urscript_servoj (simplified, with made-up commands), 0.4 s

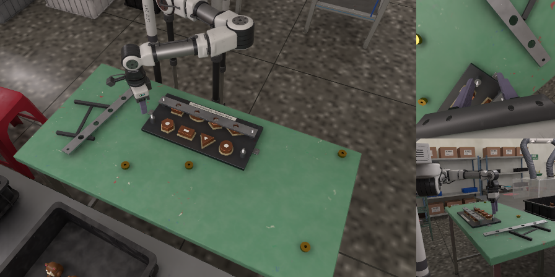R joints -59 96 89 127 -94 -86 -14, 626 -37 94, 2 -2 -100, -81 -58 -1, 50. Torso joints 616. Base. Camera 1381 355 1023, -57 -11 -81, -19 98 0
servoj([-1.0258, 1.6706, 1.5611, 2.2191, -1.6445, -1.4948, -0.2439])
rq_move(138)
set_torso([0.616])
set_base([0.000, 0.000, 0.0000])

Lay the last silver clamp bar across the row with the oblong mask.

servoj([-0.7752, 1.6730, 1.5857, 2.1367, -1.6155, -1.4857, -0.7150])
set_base([0.000, 0.000, 0.0001])
